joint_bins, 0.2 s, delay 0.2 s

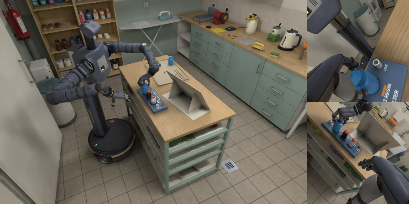R joints 127 89 -117 111 115 -68 -36, 433 -363 1093, 0 0 -100, 56 83 0, 96, tips 15 -12 123, 21 106 124, 4 106 125, -13 107 122, -28 104 102. L joints 87 19 -97 77 123 -98 -117, 458 64 968, -1 -1 -100, 100 8 -2, 49, tips 15 -15 124, 24 -79 125, 5 -78 125, -10 -42 56, -22 -42 51. Torso joints 730. Base. Camera 994 -1260 1930, -26 73 -63, 96 29 -5

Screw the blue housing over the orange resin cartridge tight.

128 128 128 128 128 128 128 255 128 128 128 128 128 128 128 128 128 128 128 128 128 128 128 128 128 128 129 127 129 128 91 128 128 128 128 128 128 128 128 128 128 128 128 128 128 128 128 128 128 128
